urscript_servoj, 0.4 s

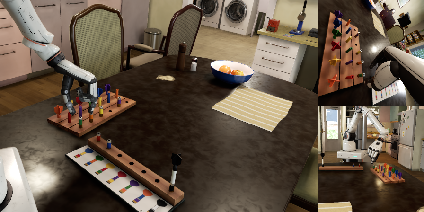R joints -60 24 110 -68 67 79, 437 367 97, -4 -26 -97, 98 -18 1, 26, tips 21 34 176, 22 100 178, 9 61 105, -14 57 94, -30 55 85. Torso joints 460. Camera 102 -638 659, 50 74 -45, 85 -51 11
servoj([-1.0454, 0.4107, 1.9202, -1.1871, 1.1750, 1.3716])
rq_move(207)
set_thumb([0.021, 0.034, 0.176])
set_index([0.022, 0.100, 0.178])
set_middle([0.009, 0.061, 0.105])
set_ring([-0.014, 0.057, 0.094])
set_little([-0.030, 0.055, 0.085])
set_torso([0.460])

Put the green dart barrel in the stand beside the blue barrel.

servoj([-1.0423, 0.4139, 1.9241, -1.1803, 1.1604, 1.3780])
rq_move(210)
set_thumb([0.021, 0.036, 0.176])
set_index([0.022, 0.097, 0.178])
set_middle([0.009, 0.062, 0.105])
set_ring([-0.014, 0.058, 0.093])
